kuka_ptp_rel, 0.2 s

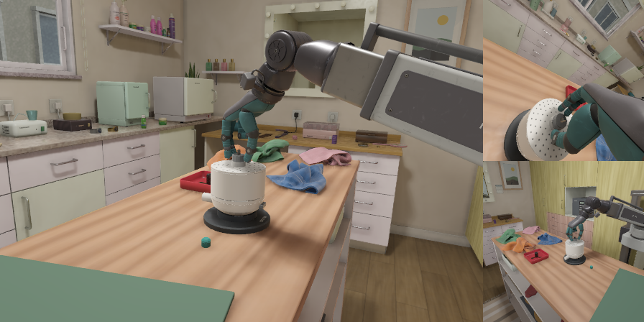R joints 18 108 56 -5 -71 6, 642 -188 149, 0 -1 -100, 92 -40 0, 36, tips 15 22 122, 24 73 123, 6 72 123, -9 30 76, -18 32 67. Torso joints 554. Base. Camera 368 434 284, 39 -90 -22, -92 -40 3

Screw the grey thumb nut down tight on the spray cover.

PTP_REL {A1 4.70, A2 -0.49, A3 15.9, A4 17.04, A5 -3.71, A6 -27.41}
GRIP(34.6)
SET_thumb({thumb_x 0.0, thumb_y 1.4, thumb_z 0.0})
SET_index({index_x 0.0, index_y -1.4, index_z 0.0})
SET_middle({middle_x 0.0, middle_y -1.5, middle_z 0.0})
SET_little({little_x -0.1, little_y 0.3, little_z 2.2})
